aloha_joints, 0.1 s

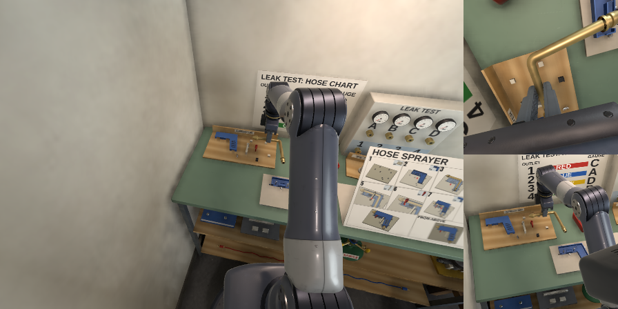R joints 0 54 54 0 71 -79, 652 5 938, 1 0 -100, -98 19 -1, 12. Torso joints 503. Base. Camera 21 155 1527, 67 1 -74, 2 -100 0
[-0.008, 0.944, 0.944, 0.000, 1.238, -1.373, 0.11, 0.503, 0.000, 0.000, 0.000]

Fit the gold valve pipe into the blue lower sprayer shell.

[0.022, 0.817, 1.174, 0.000, 1.135, -1.397, 0.00, 0.503, 0.000, 0.000, 0.000]
